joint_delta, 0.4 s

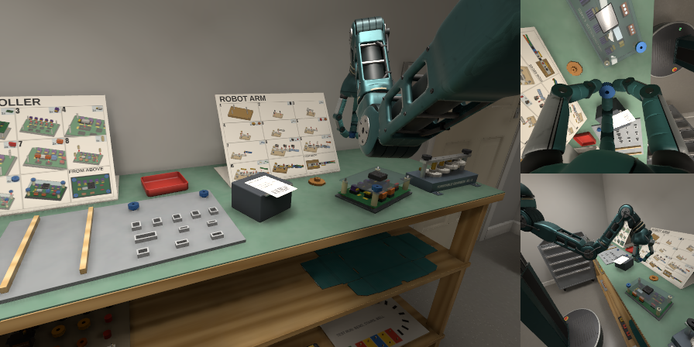R joints 28 48 89 -11 -98 -168, 553 -281 197, 0 0 -100, -69 72 0, 20, tips 0 -18 152, 16 9 152, -16 9 152. Torso joints 676. Base. Camera -7 290 365, 83 -43 -36, -45 -89 3

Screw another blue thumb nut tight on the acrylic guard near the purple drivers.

R498419461506619516485t500510495i488492493m513492493 B500500500
